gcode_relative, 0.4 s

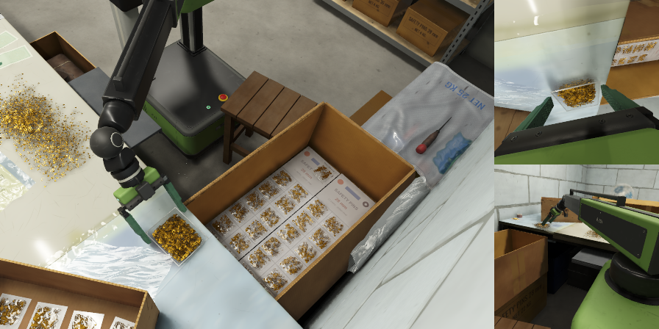R 755 -681 789, 64 4 -77, -6 100 0, 110. Camera 1134 -852 1716, -33 42 -85, 70 71 8

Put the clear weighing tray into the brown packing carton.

G91 G1 X3.5 Y0.4 Z-8.3 A-0.1 B3.2 C0.0 S110.0
